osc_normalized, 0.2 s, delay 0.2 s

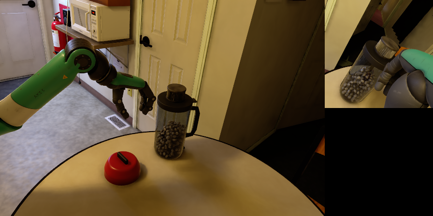R 598 -212 1007, 16 -6 -98, 95 -27 17, 42, tips 22 27 153, 30 89 155, 6 90 154. Camera 147 -730 1423, 65 57 -50, 70 -71 9

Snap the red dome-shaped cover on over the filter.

[-0.099, 0.014, -0.239, -0.129, 0.035, 0.152, 0.26, 0.000, 0.000, 0.000, 0.000, 0.000, 0.000, 0.000, 0.000, 0.000]
